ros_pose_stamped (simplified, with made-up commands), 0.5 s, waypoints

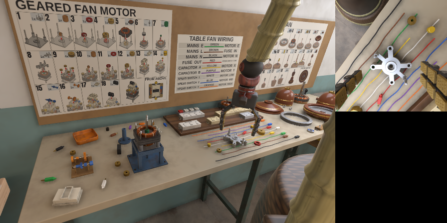R 540 52 63, 0 1 -100, 39 92 0, 118. Camera -174 368 459, 91 -1 -41, 1 -100 4
pose: {position: {x: 0.5400, y: 0.0517, z: 0.0626}, orientation: {x: -0.200, y: -0.980, z: -0.003, w: 0.001}}
gripper: {position: 0.1180}

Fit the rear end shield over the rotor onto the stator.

pose: {position: {x: 0.5407, y: 0.0519, z: 0.0181}, orientation: {x: -0.200, y: -0.980, z: -0.003, w: 0.000}}
